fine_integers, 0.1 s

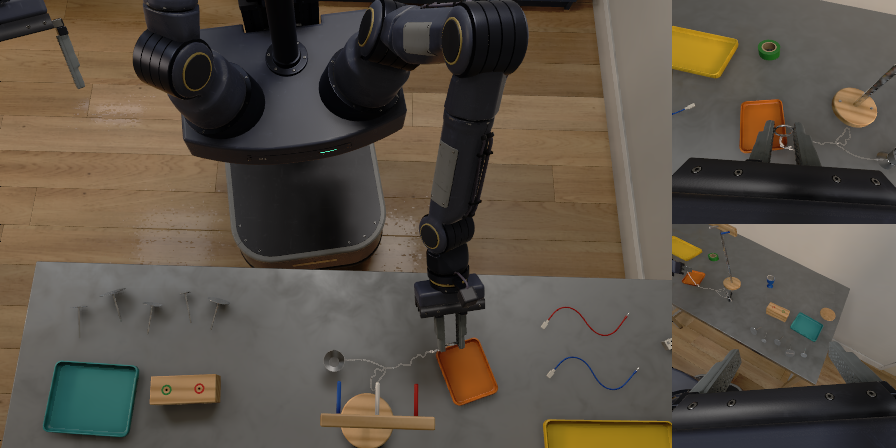R 216 -355 451, 75 12 -65, 35 -91 24, 110. L 604 220 112, 74 1 -67, 1 -100 0, 23. Camera 703 1 1191, -30 4 -95, 14 99 0
21591,-35475,45070,27154,6532,12887,11000,60429,22008,11227,-28708,-85,-12683,2336

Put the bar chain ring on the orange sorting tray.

21606,-35445,45073,27146,6524,12891,11000,60196,23766,8823,-28849,-399,-12236,1354
